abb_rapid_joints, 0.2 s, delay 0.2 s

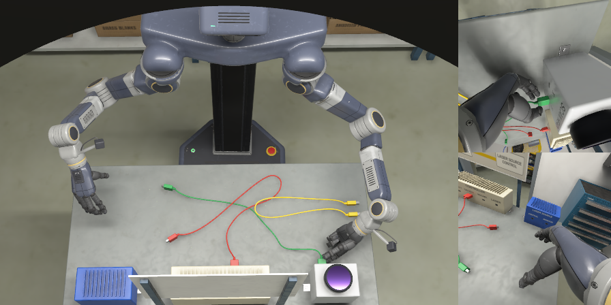R joints 94 52 -56 101 79 -90 -1, 401 -402 148, 0 37 -93, 100 0 0, 96, tips 15 -12 123, 21 106 124, 4 106 125, -13 107 122, -28 104 102. L joints 66 55 -69 66 93 -75 111, 575 301 55, 53 -84 -13, 10 -9 99, 22, tips 15 -28 124, 24 -65 125, 7 -65 125, -10 -41 64, -22 -40 58. Torso joints 580. Base. Camera 1004 -3 1866, -40 0 -92, -1 100 0
T_ROB_R: MoveAbsJ [93.7,52.4,-55.7,101.3,79.2,-90.2,-0.6], vmax, fine, tool0;
T_ROB_R: g_MoveTo 96.0;
T_ROB_R: Set_thumb [14.9,-12.0,123.1];
T_ROB_R: Set_index [21.1,105.6,124.2];
T_ROB_R: Set_middle [3.9,106.3,125.3];
T_ROB_R: Set_ring [-12.5,106.7,121.6];
T_ROB_R: Set_little [-28.1,104.4,102.2];
T_ROB_L: MoveAbsJ [65.5,55.2,-69.4,66.4,92.7,-74.7,111.4], vmax, fine, tool0;
T_ROB_L: g_MoveTo 21.8;
T_ROB_L: Set_thumb [15.1,-28.3,124.3];
T_ROB_L: Set_index [23.8,-64.9,125.1];
T_ROB_L: Set_middle [6.6,-65.3,125.2];
T_ROB_L: Set_ring [-9.8,-40.6,63.6];
T_ROB_L: Set_little [-21.8,-39.7,57.5];
Set_torso [579.6];
Set_base [0.0,0.0,0.0];

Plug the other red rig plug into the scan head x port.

T_ROB_R: MoveAbsJ [93.7,52.4,-55.7,101.2,79.2,-90.1,-0.6], vmax, fine, tool0;
T_ROB_L: MoveAbsJ [73.5,55.6,-68.9,75.8,92.5,-80.4,114.8], vmax, fine, tool0;
T_ROB_L: g_MoveTo 21.1;
T_ROB_L: Set_thumb [14.9,-28.8,124.2];
T_ROB_L: Set_index [24.1,-64.5,125.4];
T_ROB_L: Set_middle [6.5,-64.9,125.1];
T_ROB_L: Set_ring [-9.8,-40.6,65.6];
T_ROB_L: Set_little [-21.3,-38.7,59.6];
